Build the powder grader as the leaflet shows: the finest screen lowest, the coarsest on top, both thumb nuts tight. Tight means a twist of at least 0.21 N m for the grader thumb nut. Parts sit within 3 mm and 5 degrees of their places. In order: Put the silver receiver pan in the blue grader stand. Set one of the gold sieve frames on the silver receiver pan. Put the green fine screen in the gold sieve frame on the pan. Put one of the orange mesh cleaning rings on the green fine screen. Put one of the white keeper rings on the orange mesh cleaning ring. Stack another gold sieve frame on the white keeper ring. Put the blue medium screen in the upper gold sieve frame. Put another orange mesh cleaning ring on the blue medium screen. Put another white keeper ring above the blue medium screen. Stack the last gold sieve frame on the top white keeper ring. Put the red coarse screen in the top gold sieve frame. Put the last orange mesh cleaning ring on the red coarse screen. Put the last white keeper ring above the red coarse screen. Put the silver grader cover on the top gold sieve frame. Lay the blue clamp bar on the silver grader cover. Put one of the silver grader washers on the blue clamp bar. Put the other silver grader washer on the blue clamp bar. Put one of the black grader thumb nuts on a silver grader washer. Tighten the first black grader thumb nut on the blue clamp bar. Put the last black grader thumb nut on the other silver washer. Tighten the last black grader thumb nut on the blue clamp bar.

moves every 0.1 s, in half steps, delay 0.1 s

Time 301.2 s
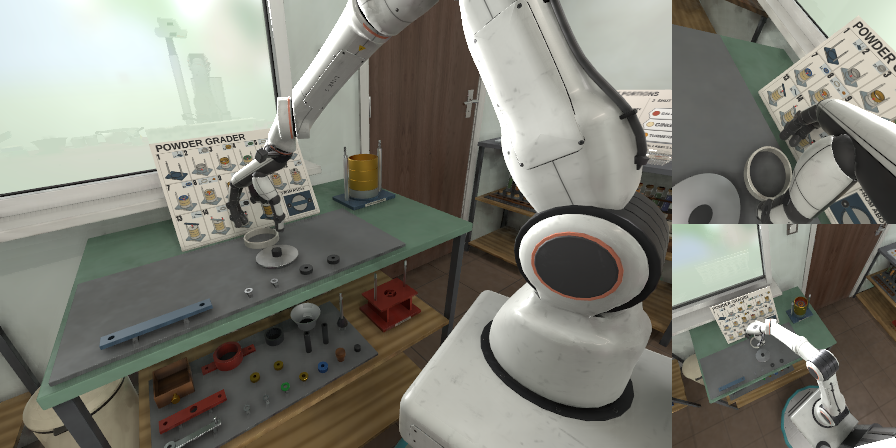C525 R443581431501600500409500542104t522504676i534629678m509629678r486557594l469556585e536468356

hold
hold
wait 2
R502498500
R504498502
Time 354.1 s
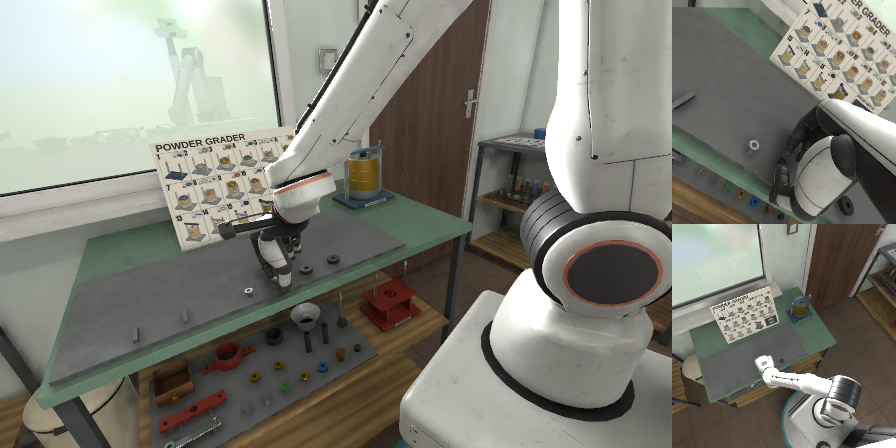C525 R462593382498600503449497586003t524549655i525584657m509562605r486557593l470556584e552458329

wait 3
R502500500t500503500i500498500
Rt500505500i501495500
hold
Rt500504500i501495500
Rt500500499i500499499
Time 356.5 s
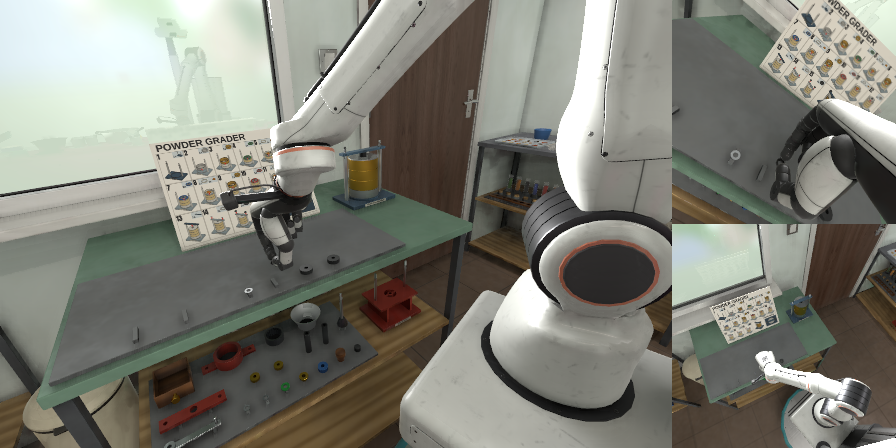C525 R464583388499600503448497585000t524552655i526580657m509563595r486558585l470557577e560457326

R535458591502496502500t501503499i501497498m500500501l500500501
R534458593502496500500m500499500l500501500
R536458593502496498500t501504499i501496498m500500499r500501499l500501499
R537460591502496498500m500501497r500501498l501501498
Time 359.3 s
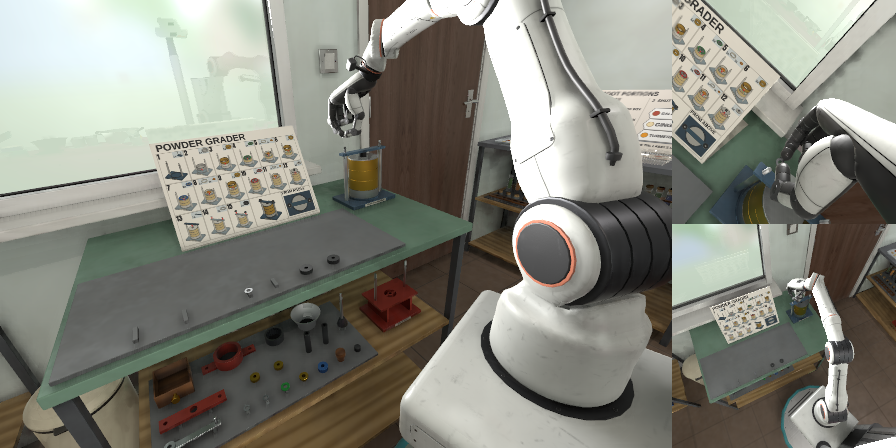C525 R505540496498600502433497574000t524552655i526581657m509563594r486559584l469558576e555473373

R500522494
R502528494
R502526496
R502514498
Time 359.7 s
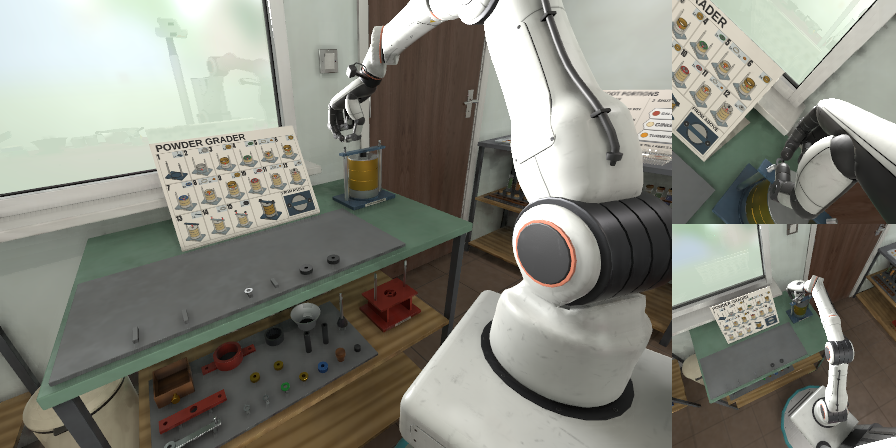C525 R505544495498600502433497574000t524552655i526581657m509563596r486559585l470557577e555473373

R500504498
hold
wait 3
R498496496
R498496494
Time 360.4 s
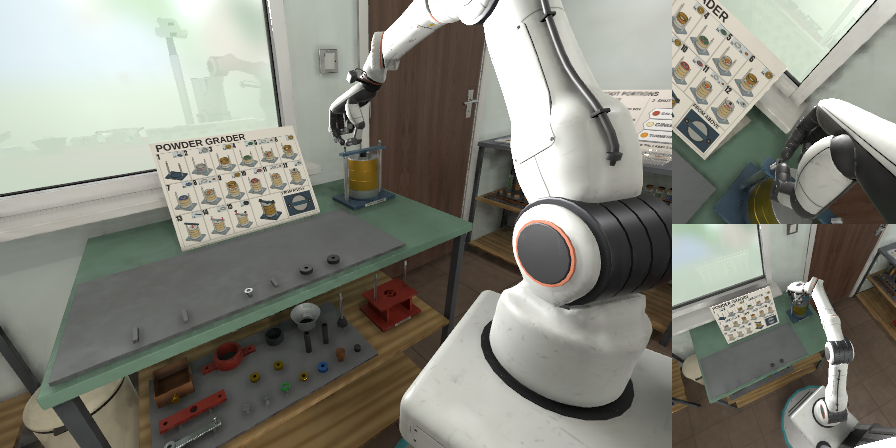C525 R505547495498600503433497574000t524552655i526581657m509563596r486559585l470557577e555473373

hold
hold
hold
R502500500
R502502500
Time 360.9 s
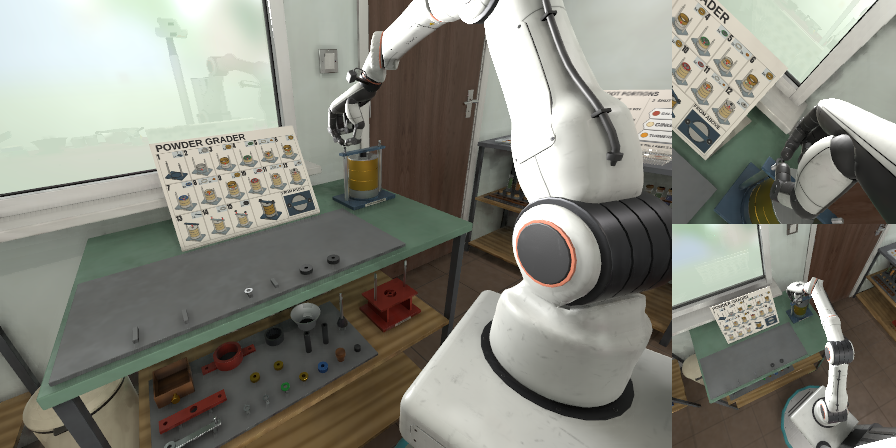C525 R505546495498600503433497574000t524552655i526581657m509563596r486559585l470557577e555472373

R502502500
R502502500
R500502500
R500502500
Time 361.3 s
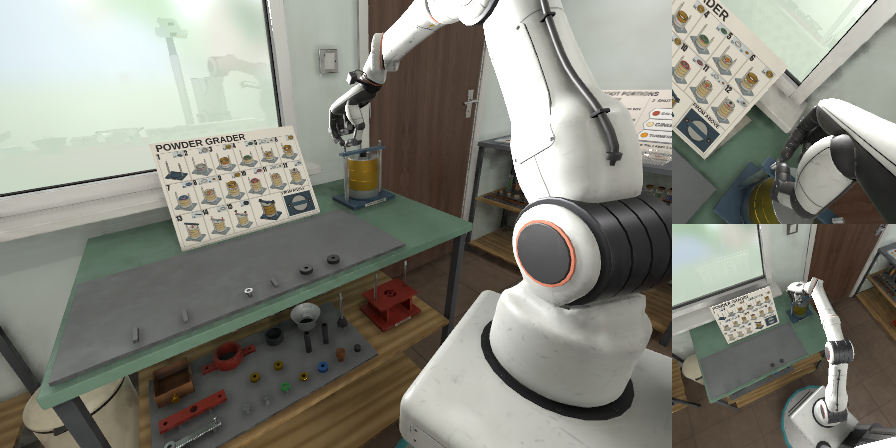C525 R505547495498600502433497574000t524552655i526581657m509563596r486559585l470557577e555473373

R500502500
R500502500
R500502498
R500502498
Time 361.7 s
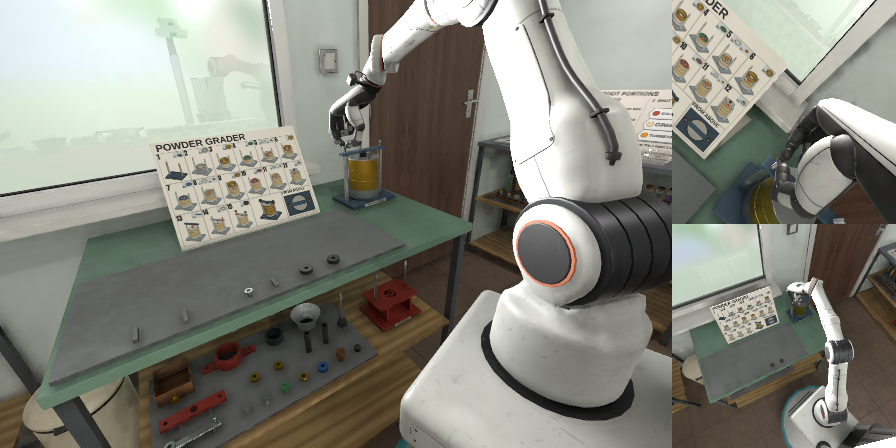C525 R505548496498600503433497574000t524552654i526580656m509563596r486559585l470557577e555473374

Rr500500501l500500501
R500500496
hold
hold
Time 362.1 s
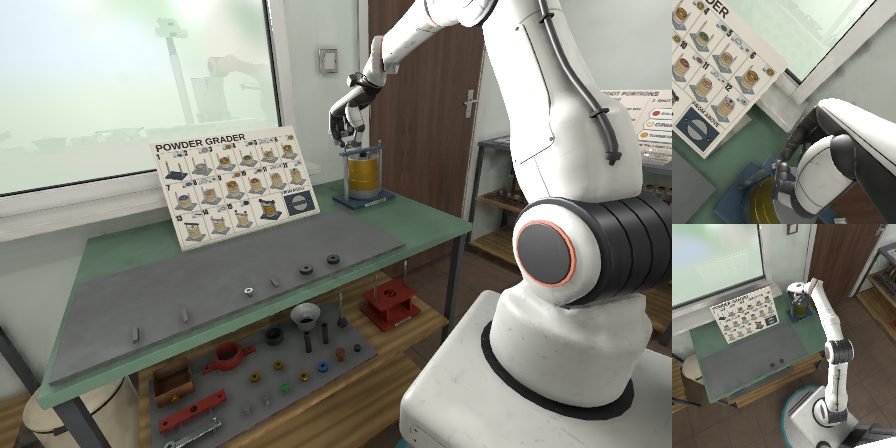C525 R505549496498600503433497574000t524553654i526579656m509563596r486559586l469557578e555473374

Rt500501500
hold
Rt500499500i500501500
Rt500498500i500502500
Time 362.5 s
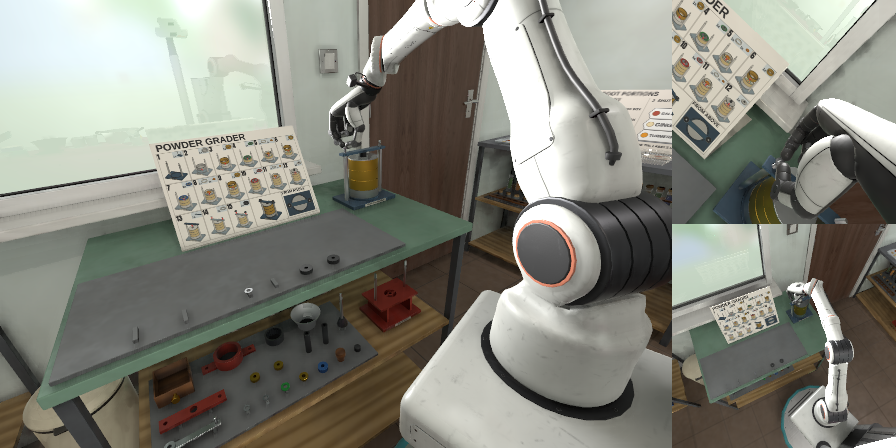C525 R505549496498600503433497574000t524553654i526579656m509563596r486559586l469557578e555473374

Rt500497500i499503500
Rt500496500i499504500m500500501r500500501l500500501
Rt500495500i499506500m500500503r500500503l500500502
Rl500500502
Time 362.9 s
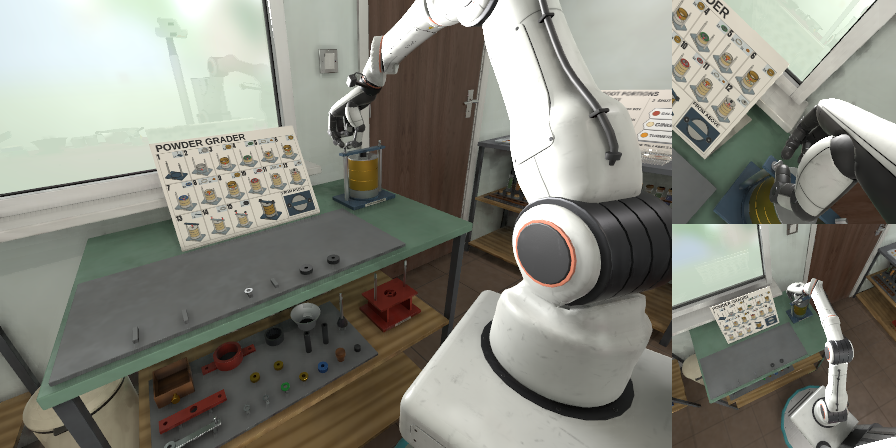C525 R505549495498600503433497574002t524549654i525584656m509563597r486559587l469557579e555473374

Rm500500503r499500503l500500502
Rm500500503r499500503l500500502
R500494498t500503500i500497500m500499506r500498505l501499504
R500480498i500498500r500498503
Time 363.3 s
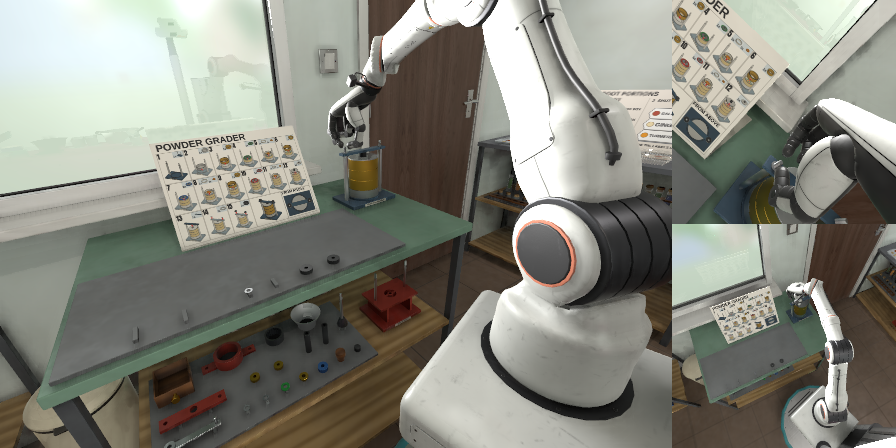C525 R505549495498600503433497574007t524546654i525588656m509562601r485559591l469557582e555473374

R495470494t501505499i501497499m500500499r500499498l501500499
R466486477500502500500t500499500i500499500m499500501r500500501l501500501
R435512459500504500500t500501499i500497499m500500499r500500499l501500499
R420528449500504500500t500499500i499500500m500500503r500500502l500499502
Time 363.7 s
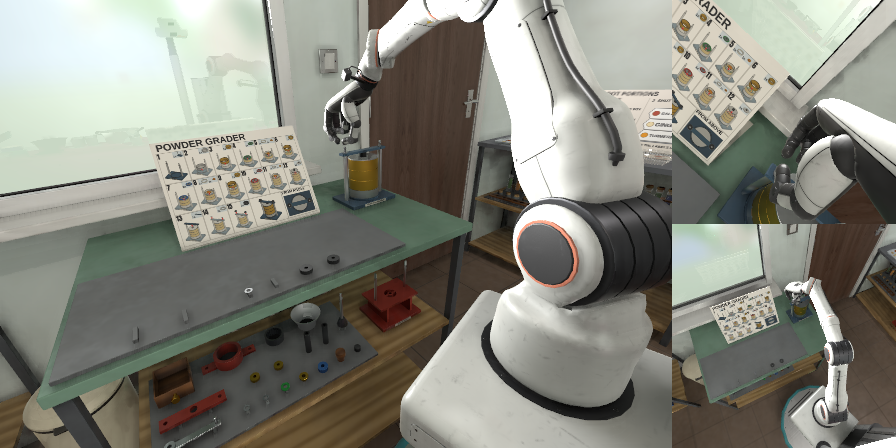C525 R500546492498600502434497575002t524549654i525585656m509562604r486557593l470556584e554472372

R416530445502504500500t500502500i500498499m500500499r500500498l500500499
R414530445502504500500t500499501i500500501m500500502r500500501l500500501
R414532443500504500500
R419534439500504500500
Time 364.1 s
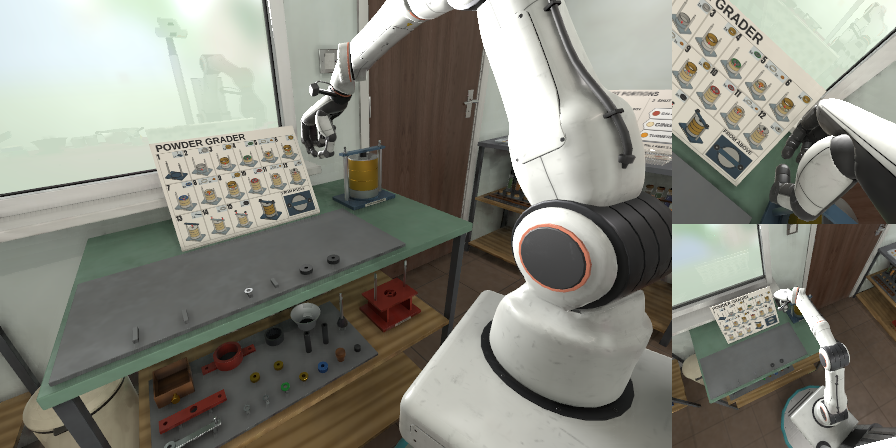C525 R481553481498600503436497577001t524550654i525584657m509561604r486557593l469556584e549470366

R423532435500504500500
R430530428500504502500
R438532421500504502500
R449530416502504500500
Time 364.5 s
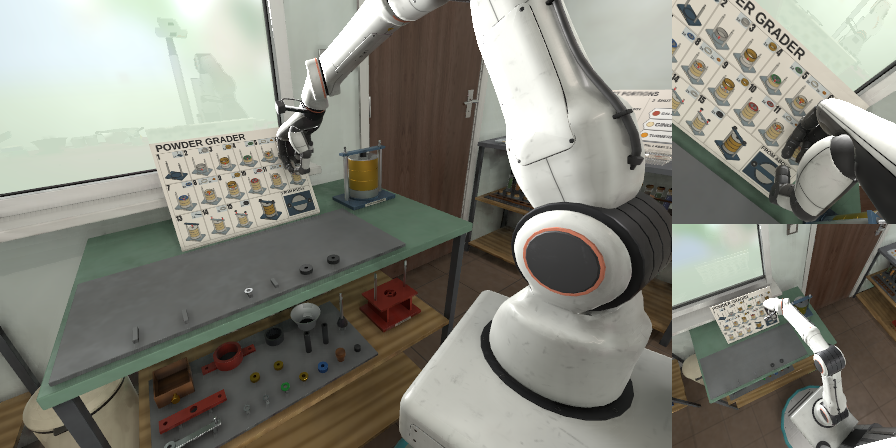C525 R465561467498600502439497579002t524549654i525585657m509561605r486557594l469556584e543468361

R455530410500504500500
R466528403500504500500
R476526400500504500500
R484524396498504502500
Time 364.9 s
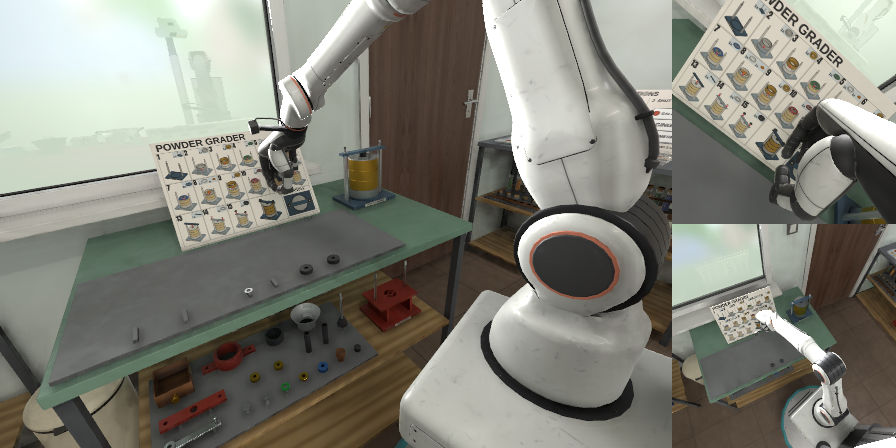C525 R455568447498600504442496581002t524549654i525585657m509561605r486557594l469556584e542465352

R490524397498504500500
R497522395498504500500
R499522396
R499522396496502500500
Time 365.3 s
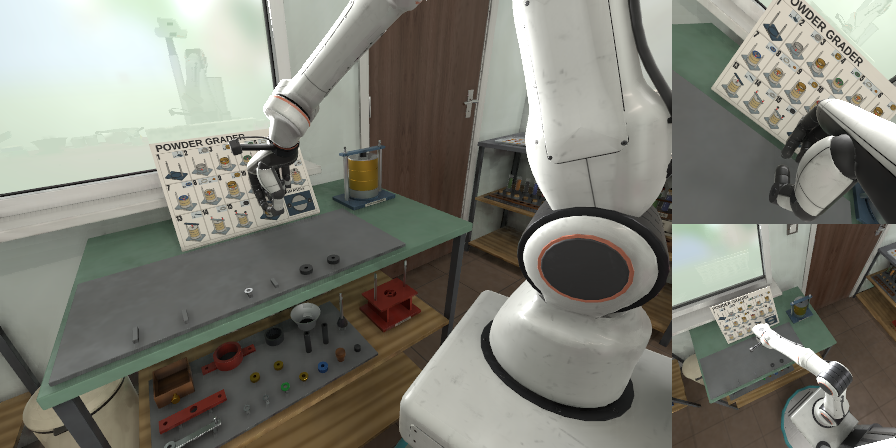C525 R453573425498600504444495583002t524549654i525585657m509561605r486557594l469556584e545461341

R499524396496504500500
R498524398
R499524394498504498500
R499522394498504498500
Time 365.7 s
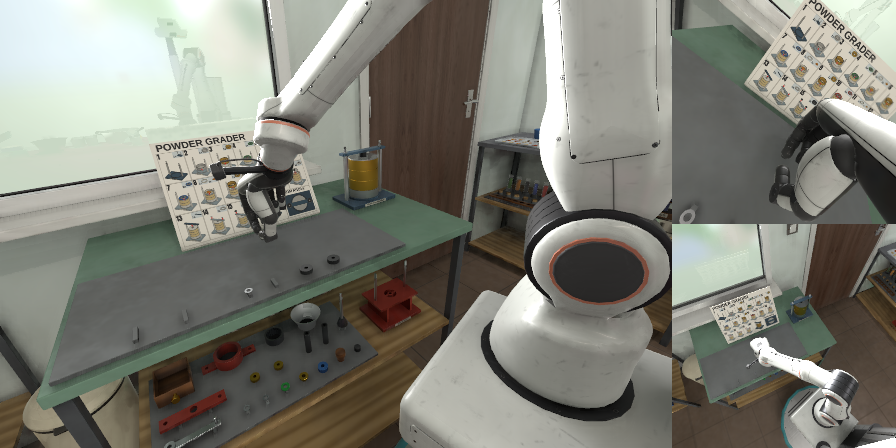C525 R453579402497600504446495584002t524549654i525585657m509561605r486557594l469556584e550459333

R498524400
R498532407496502500500
R499536420
R499536444496502498500
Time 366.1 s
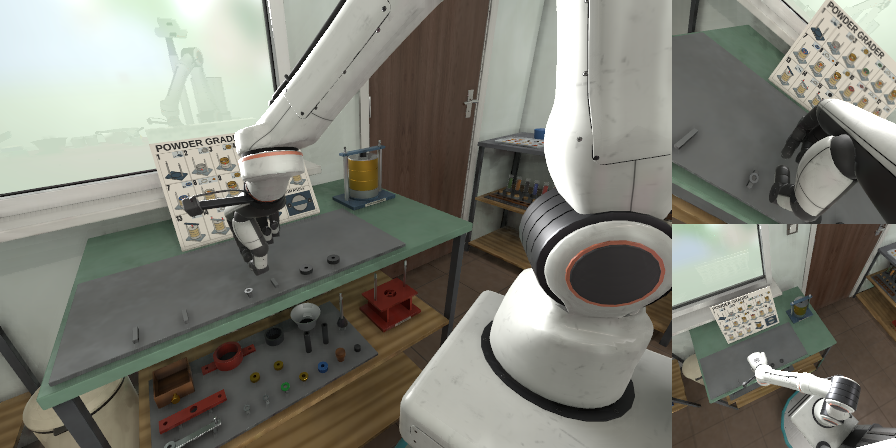C525 R452585380497600504448495585002t524549654i525585657m509561605r486557594l469556584e551458328

R498532474
R499520492
hold
R502498500
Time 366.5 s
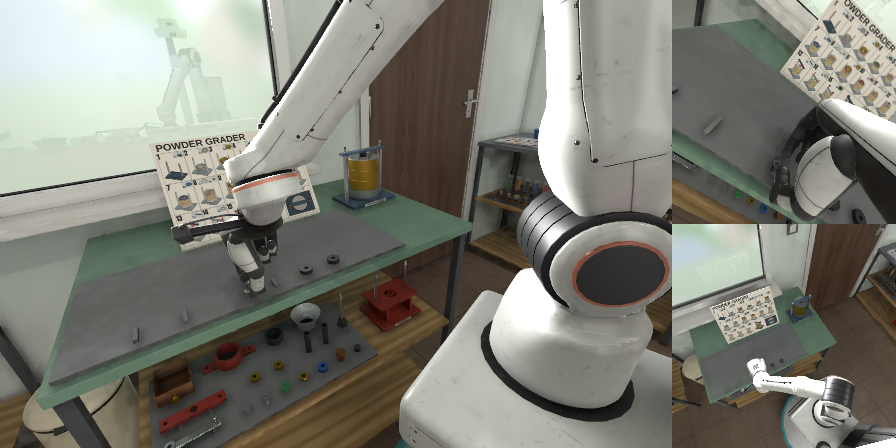C525 R451590375499600503449496586002t524549654i525585657m509561605r486557594l469556584e547459328

hold
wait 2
R502500502
R502500504
hold
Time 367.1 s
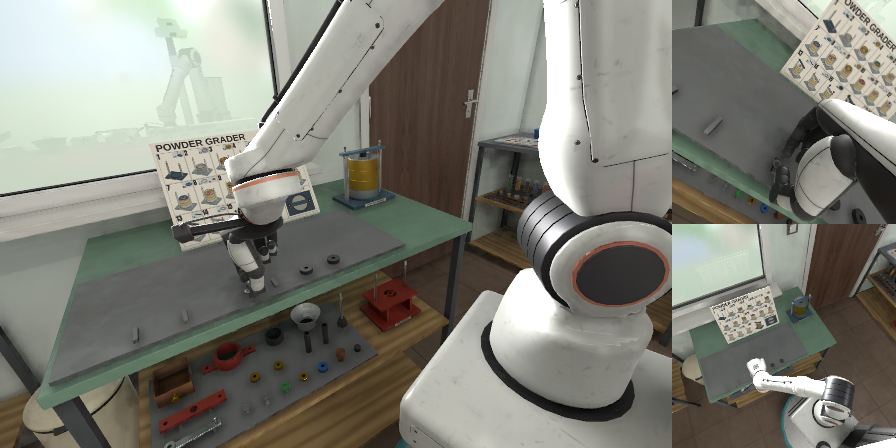C525 R451590375499600503449497586002t524549654i525585657m509561605r486557594l469556584e547459328

hold
hold
R500500500
R498502498
R496506498
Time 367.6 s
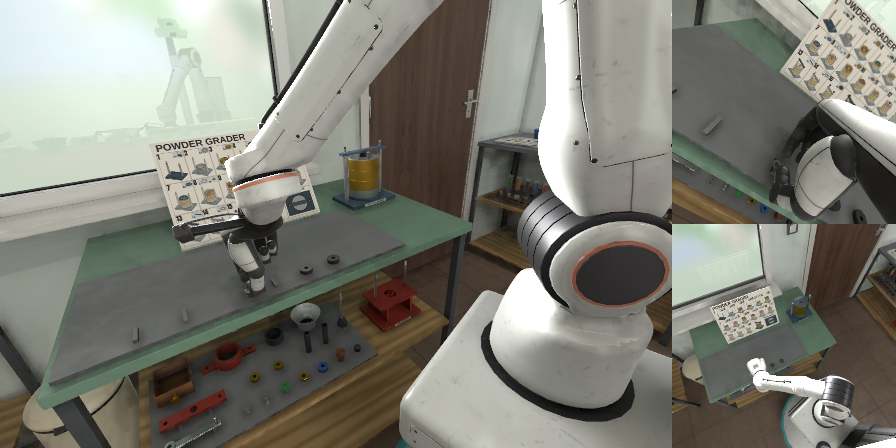C525 R451590375499600503449497586002t524549654i525585657m509561605r486557594l469556584e547459328

R498506498
R500506500
R502504500
R502504500
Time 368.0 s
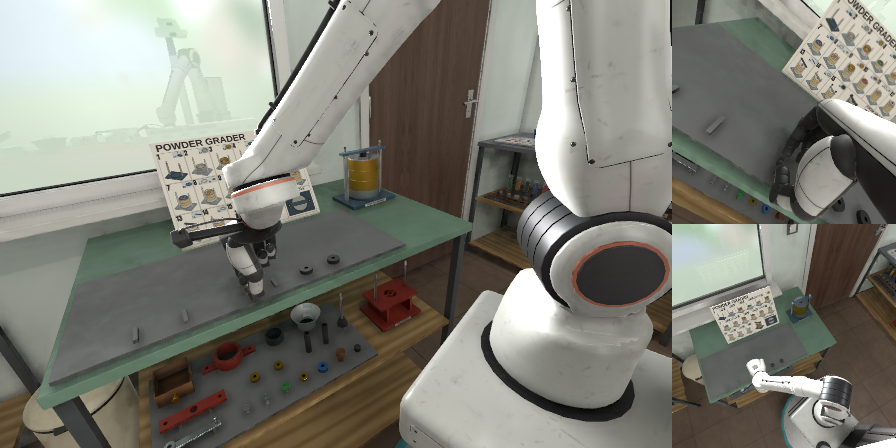C525 R450592375499600503449497586002t524549654i525585657m509561605r486557594l469556584e545459329

R502504500
R502504500
R502502500
R502502500
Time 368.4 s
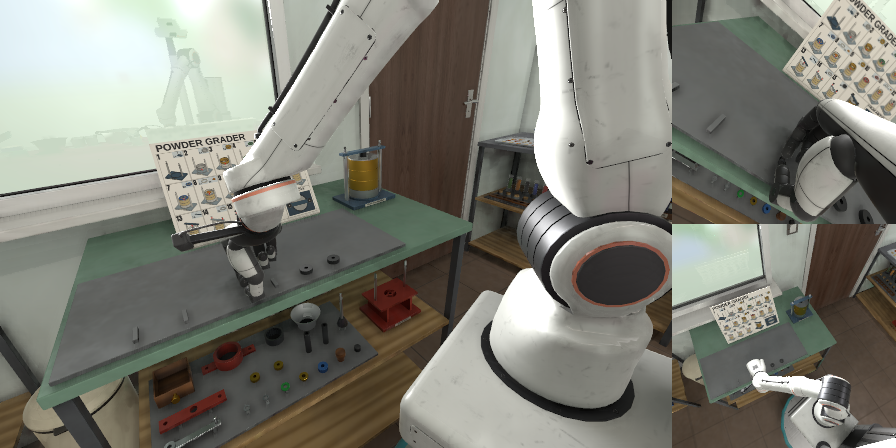C525 R450593375499600503449497586002t524549654i525585657m509561605r486557594l469556584e544459329

R502502500
R502498500
hold
hold
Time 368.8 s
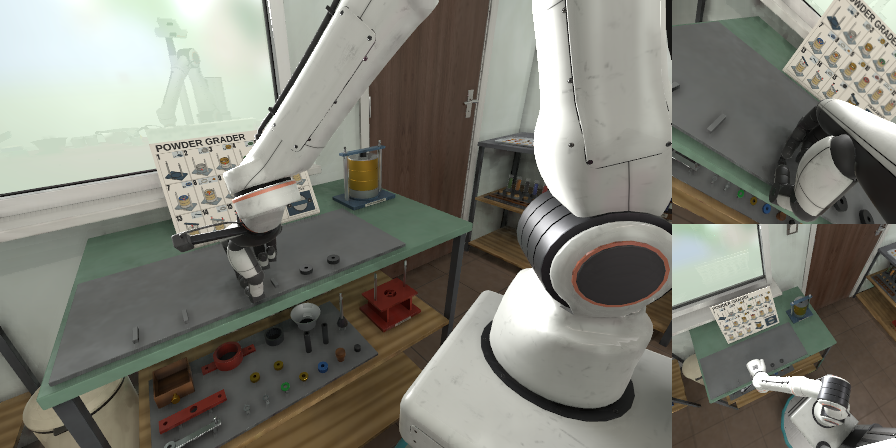C525 R450593375499600503449497586002t524549654i525584657m509561605r486557594l469556584e544459329

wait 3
Ri500500499
R502500502t500503500i500497499
Rt500505500i500495500
R502500500
Rt500503500i500495500
Rt500500499i500499499
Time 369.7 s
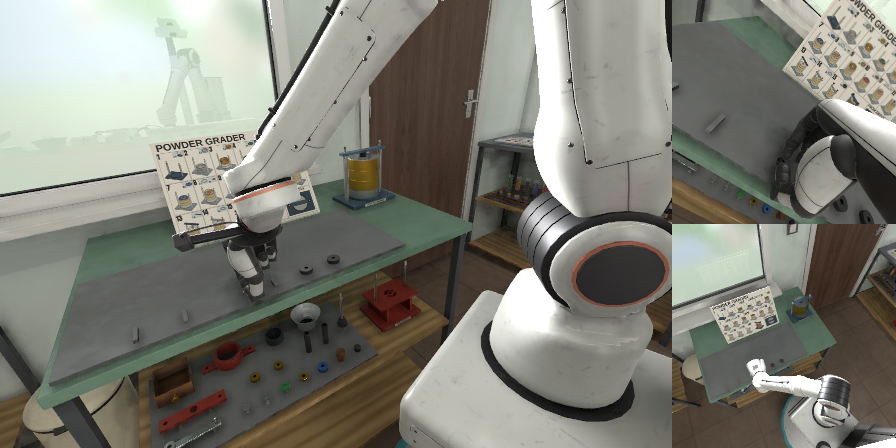C525 R450593375498600503449497586000t524552655i526581657m509561605r486557594l469556584e544459329

Rt501502498i501497498m500500496r500501496l501500497
R502500500m500499495r500500496l501501496
R502494500t501504499i501496499r500500496
R500488500m500500495r500500496l501501496
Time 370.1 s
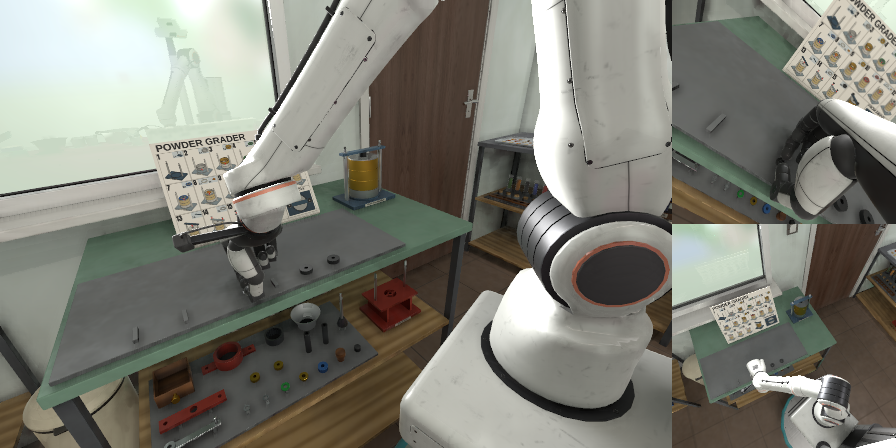C525 R450593375499600503449497586000t525552654i526581656m509561602r486558591l470556582e544459329

R500482500t500503499i500497499m500500495r500500496
R502478500t500502499i500498499r500501496l500501497
R502476500m500502498
R502478500
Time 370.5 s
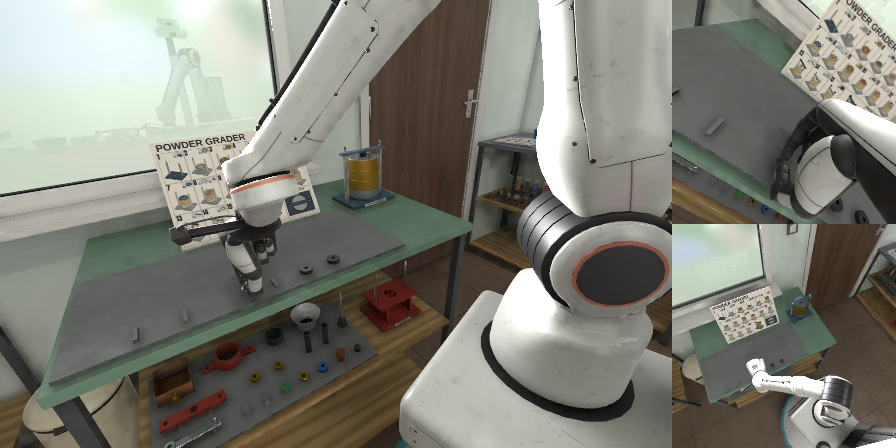C525 R450590375499600503449497586000t525552655i526581657m509561596r486558586l470557577e546459328

R502488500m500501500r500501500l501499501
hold
hold
R509488513
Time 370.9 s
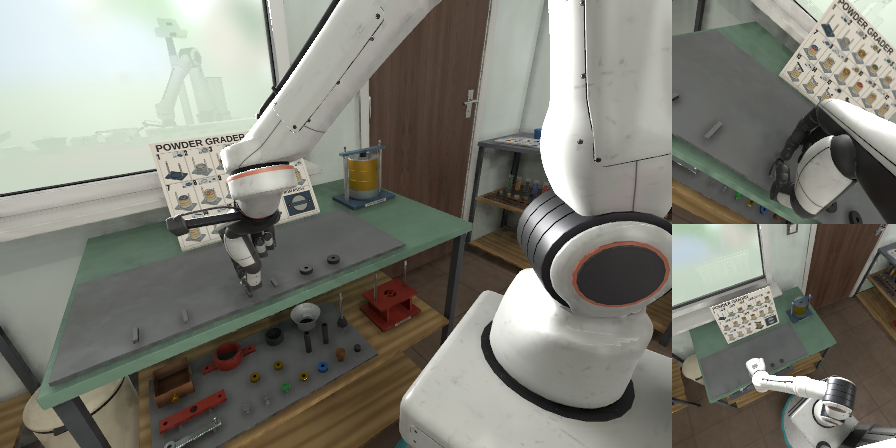C525 R450587375499600503449497586000t525552655i526581657m509562595r486559585l470557578e548458328

R518476530
R532470553500498502500
R544470572
R551468584
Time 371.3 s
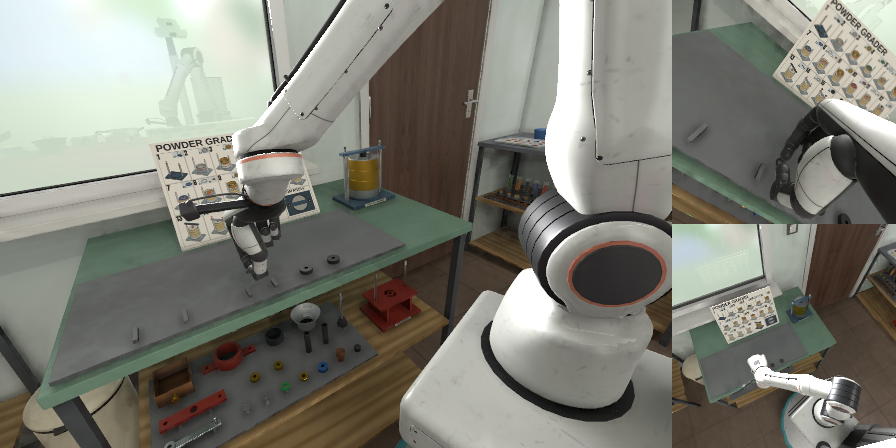C525 R454584381498600503448497585000t525552655i526581657m509562596r486559585l470557578e553458328

R555468589502498500500t500503499i500497498
R555468589i500496498r499500499l500501499
R557466591t500504498i501496498m500500498r499501498l500501498
R555466591502500500500m500501497r499501497l500501498
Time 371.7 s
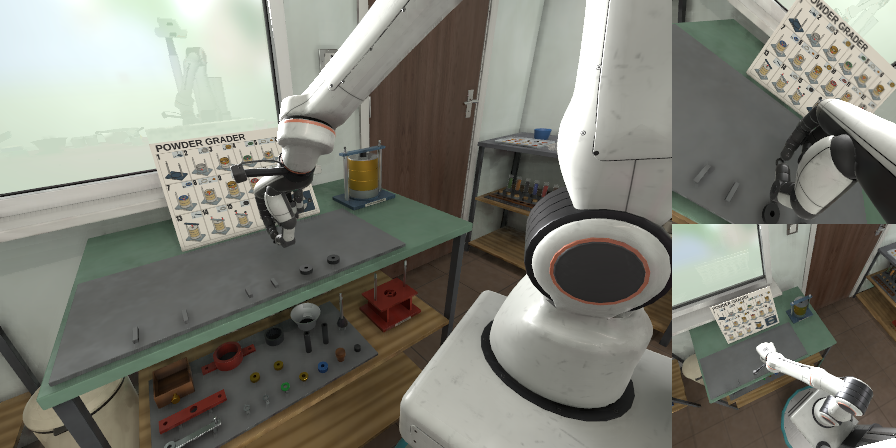C525 R465577400498600503447497585000t524552655i526581657m509562596r486559585l470557577e560457327

R555466593502498500500l500501498
R555468591m500501498r500501498
R557466591502498498500l501500499
R557468589
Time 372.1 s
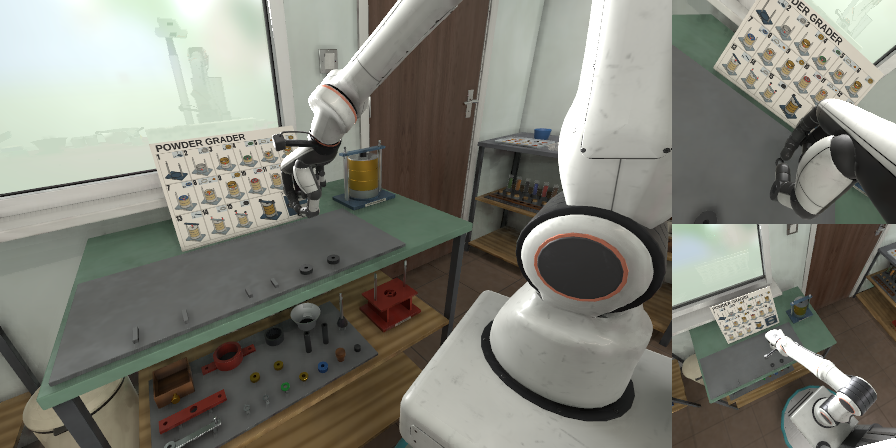C525 R477570419497600502446497584000t524552655i526581657m510563592r485560582l469559575e562457328

R559468591
R557470589502498498500
R555468589
R557468589
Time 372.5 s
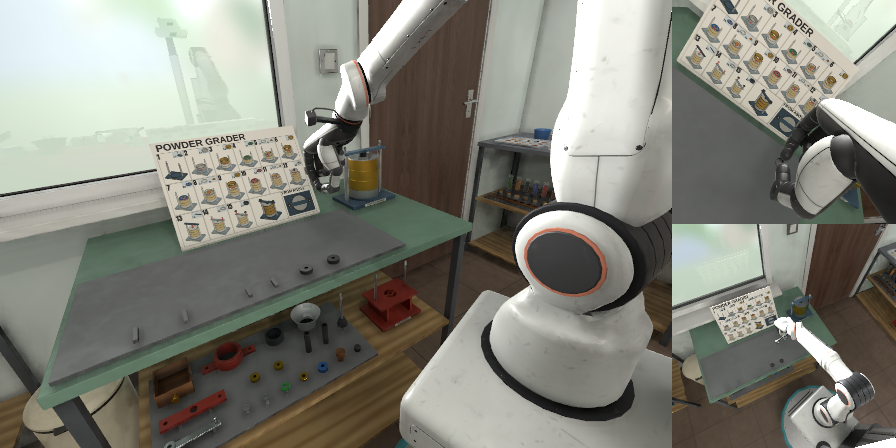C525 R489563439498600502444497583000t524552655i526581657m510564592r486560582l469559574e561457333

R555470587502498500500
R555470587
R555470589502498498500
R555470589
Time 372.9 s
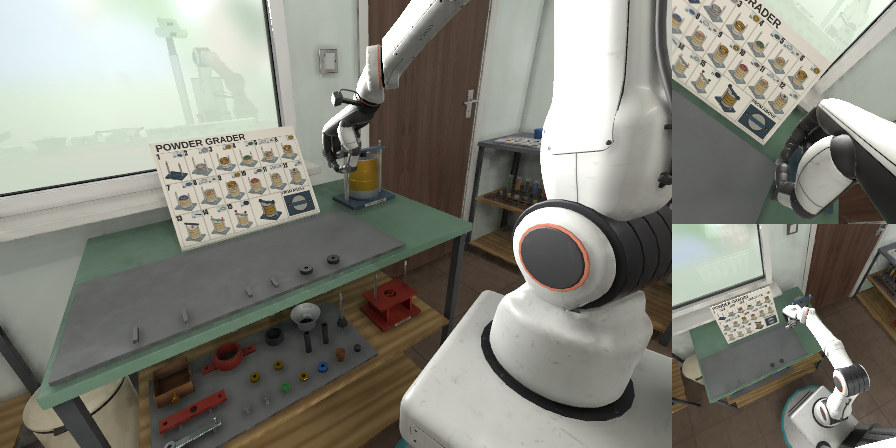C525 R501556458497600502443497582000t524552655i526581657m510564592r486560582l469559574e559459342

R555470587502498500500
R555468587
R553468587
R555468587502500500500
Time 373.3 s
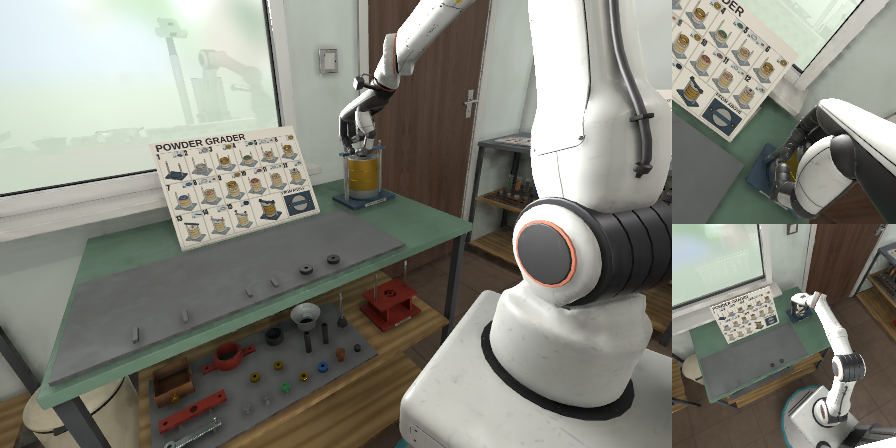C525 R513550478498600502441497581000t524552655i526581657m510564592r486560582l469559574e559463356

R555470587502498500500
R555468587502498500500
R555468587502498500500
R552470580
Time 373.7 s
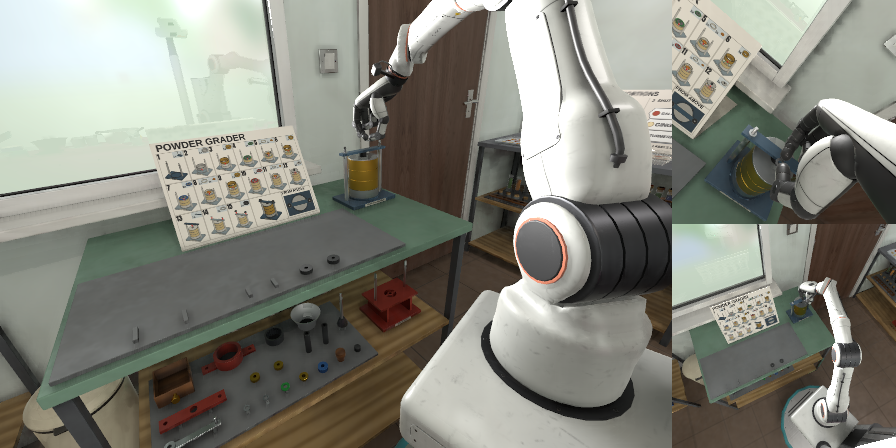C525 R525543498498600502440497580000t524552655i526581657m510564592r486560582l469559574e561471371

R546476576
R532492553502500500500
R518508528
R507508509
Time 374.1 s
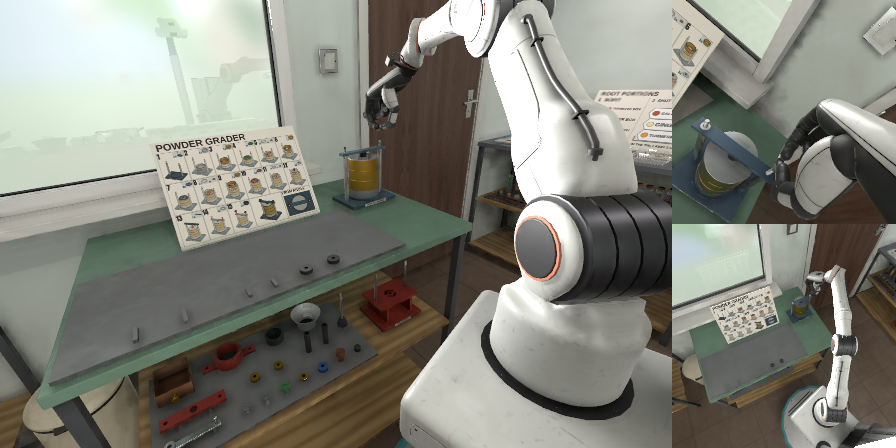C525 R535539514498600502439497579000t524552655i526581657m510564592r486560582l469559574e564483387

hold
Rt500503499i500497498m500500501
Rm500499502r500500502l501499501
Rm500499503r500499503l501499502
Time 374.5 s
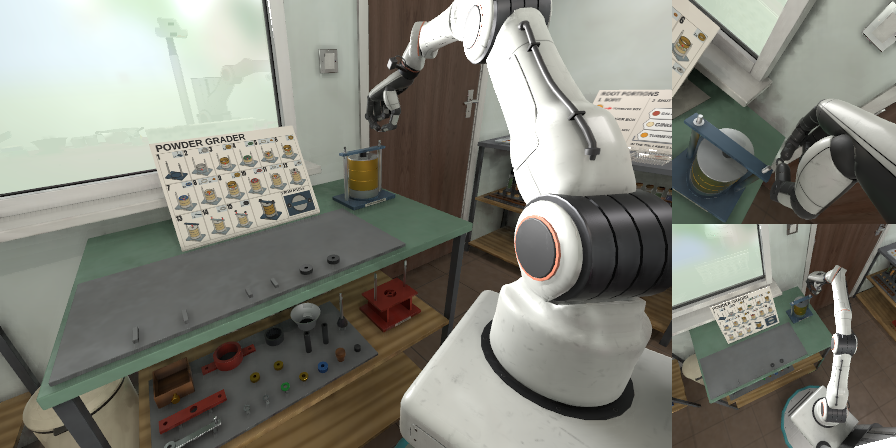C525 R536540515497600502439497580000t524552655i526581657m510564592r486560582l469559574e565484388

Rt501503499m500499503l501499502
R498496496l500499502
R498494494
R498496494
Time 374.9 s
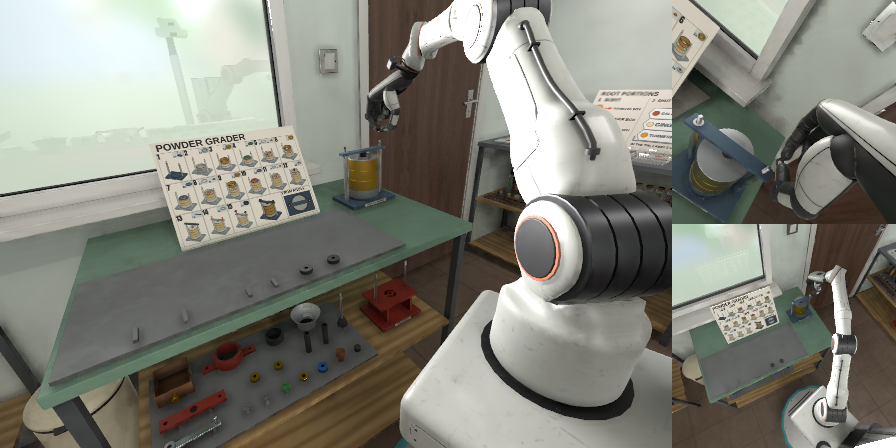C525 R536540515498600503440496580000t524552655i526581657m510562595r486559585l470557577e564484388

hold
hold
hold
R500510494
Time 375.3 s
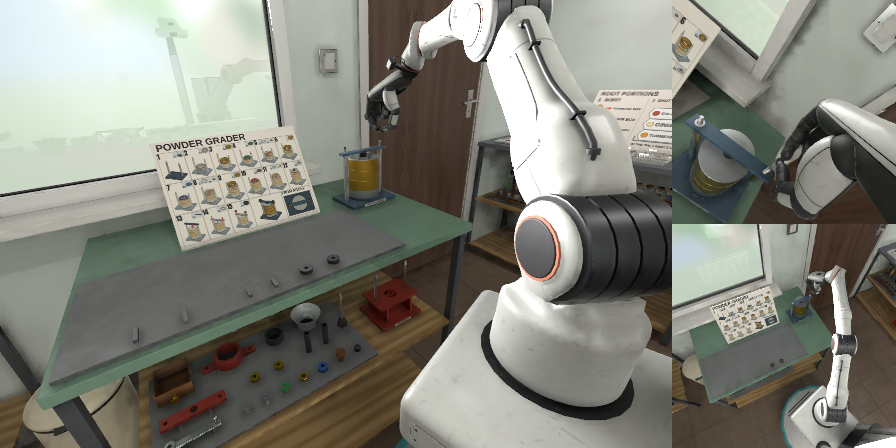C525 R535540515498600503440496580000t524552655i526581657m510562595r486559585l469557577e564484387

R500522494
R498528494
R498524496
R500512496
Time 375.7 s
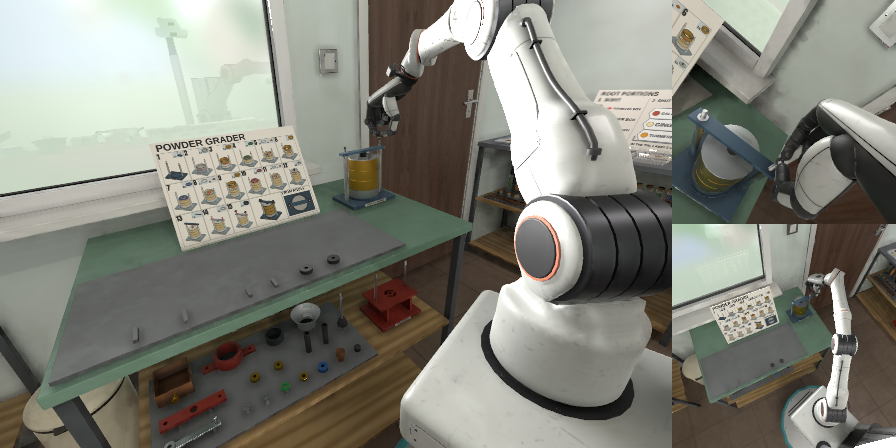C525 R535545514497600502440497580000t524552655i526581657m510562595r486559585l469557577e564483387

R502502496
hold
hold
R498500498
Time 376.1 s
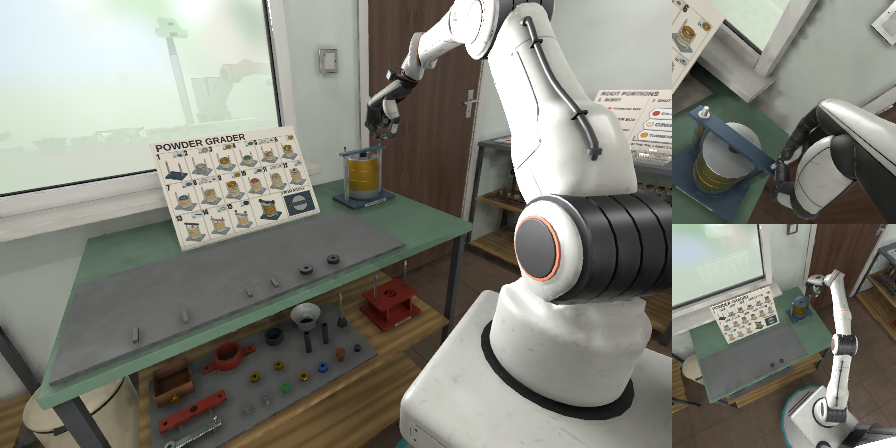C525 R535546514498600503440496580000t524552655i526581657m510562595r486559585l469557577e564483386

R498502498
R500502500
hold
R500500500
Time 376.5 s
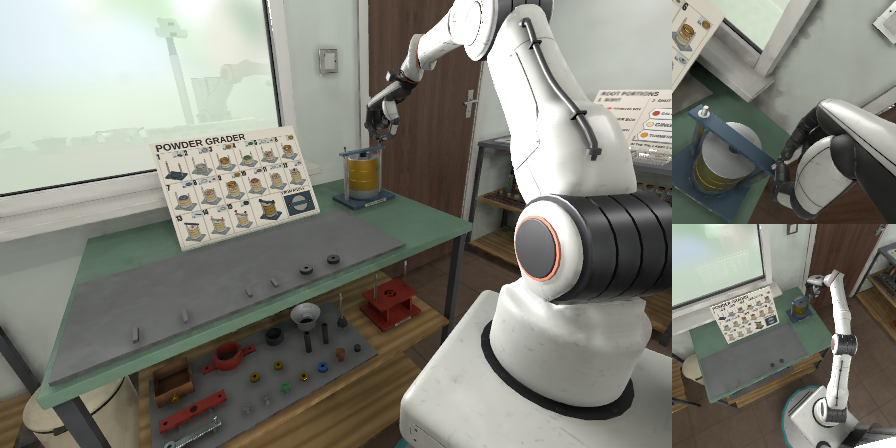C525 R535547515498600503439497580000t524552655i526581657m510562595r486559585l469557577e564483387

R500500500
R500502498
R500502498
R500502498
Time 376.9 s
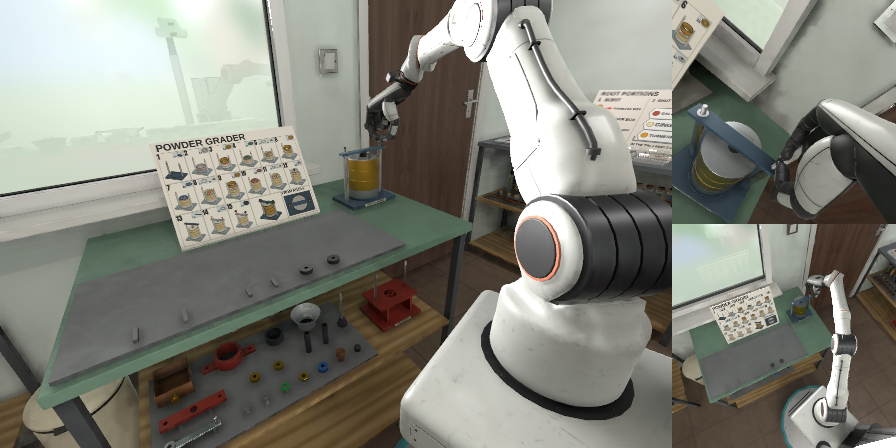C525 R535548515498600503439497580000t525552655i526580656m510562595r486559585l469557577e564484387

R500500496
R500500496
hold
hold
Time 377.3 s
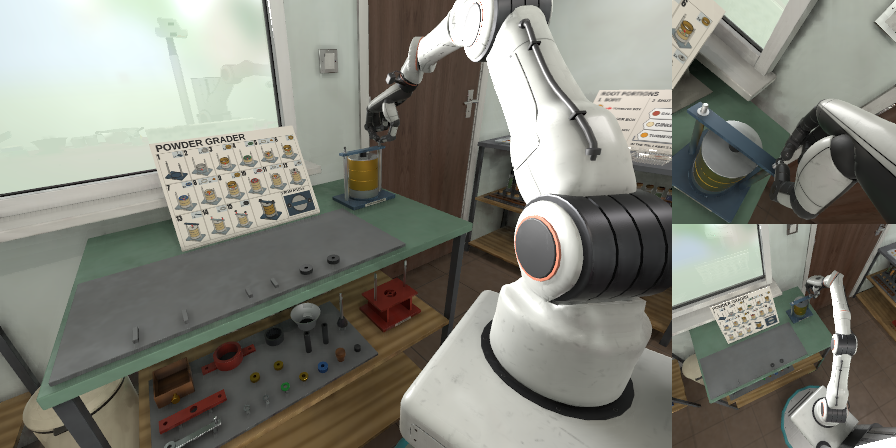C525 R535549515498600503439496580000t525552655i526580656m510562595r486559585l469557577e564484387

hold
Rt500502499i500499500
Rt500501500i500499500
Rt500499500i500501500
Rt500498500i500502500
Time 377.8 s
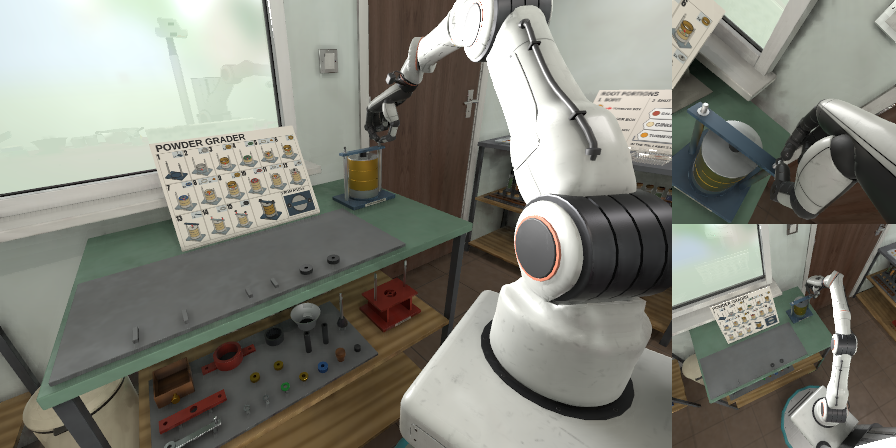C525 R535549515498600503439496580000t525552655i526581657m510562595r486559585l469557577e564484387

Rt500497500i500503500
Rt500494500i499506500m500500503r500500503l500500502
Rm499501505r500499506l501498504
Rm499502505r500498507l501498504
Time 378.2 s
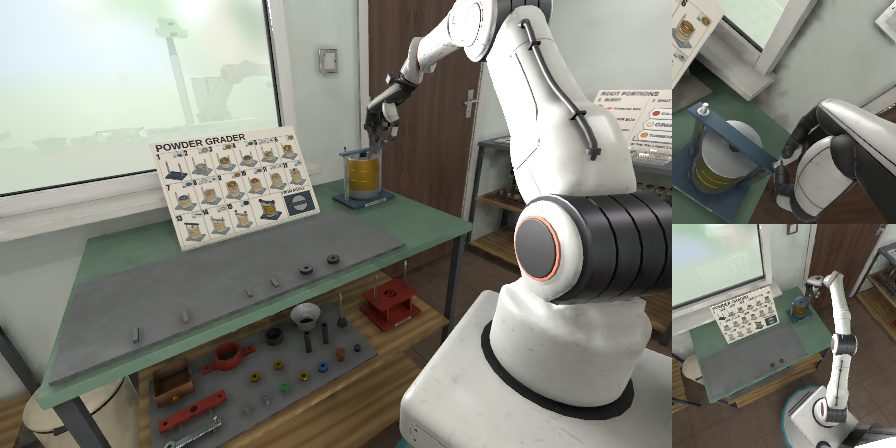C525 R535549515498600503440496580005t525547655i525586657m510562597r486559587l469557579e564484387

Rm500500503l501499503
Rm500500503r500500503l501500502
R503488492t500501500m500500503l501500502
R507476487m500500503r500500501l500501502
